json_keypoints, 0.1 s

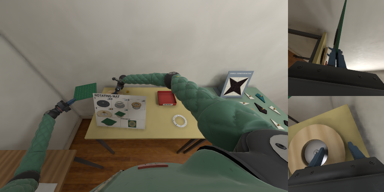R 956 101 40, 19 52 -83, 94 -35 0, 75. L 880 490 87, 65 -76 0, 0 0 100, 5. Base. Head -14 48. Camera 143 -14 815, 64 -17 -75, -25 -97 1
{"right": {"points": [932.7, 38.4, 140.1, 911.2, 117.5, 40.3, 1000.4, 84.0, 40.1]}, "left": {"points": [802.0, 581.2, 87.5, 880.0, 490.0, 99.6, 880.0, 490.1, 74.8]}, "base": [0.0, 0.0, 0.000], "head": [-0.250, 0.838]}

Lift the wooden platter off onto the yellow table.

{"right": {"points": [932.9, 38.6, 139.7, 930.1, 110.7, 39.9, 981.9, 91.3, 39.8]}, "left": {"points": [802.3, 581.3, 86.6, 880.1, 490.1, 97.9, 880.3, 490.0, 77.9]}}
